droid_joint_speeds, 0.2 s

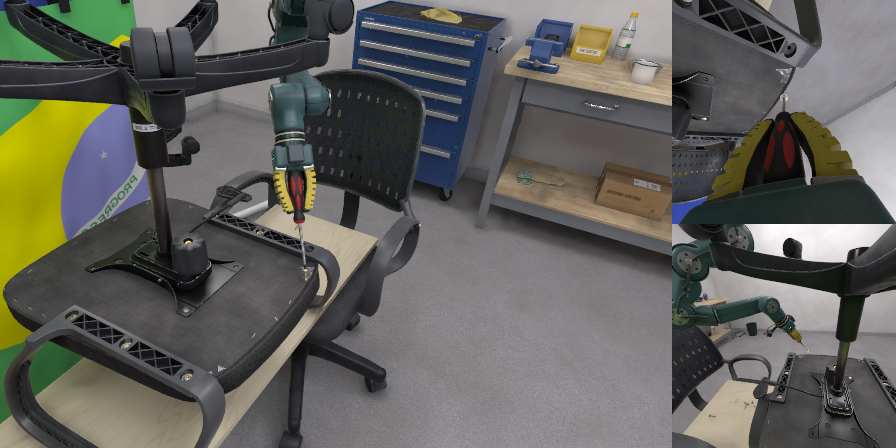R joints 48 -67 27 136 1 -59 -1, 100 -195 881, 41 -43 -81, 73 69 1, 17. Torso joints 322. Base. Camera 529 -955 1425, -34 76 -55, 89 45 7

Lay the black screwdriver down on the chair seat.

[0.16, 0.02, -0.60, -0.14, -0.01, 1.42, 0.00, 0.96, 0.000, 0.000, 0.000, 0.00]
